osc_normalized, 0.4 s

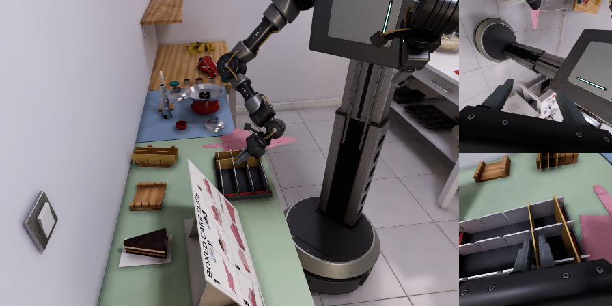R 409 -291 44, 54 -49 -68, -67 -74 0, 14. L 376 202 567, -61 -35 -71, -61 -35 70, 80. Base. Camera 1207 404 851, -59 -55 -59, -67 74 -3

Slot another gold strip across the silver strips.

[-0.005, 0.003, 0.113, 0.000, 0.000, 0.000, 0.75, 0.000, 0.000, 0.000, 0.000, 0.000, 0.000, -0.46, 0.000, 0.000, 0.000]
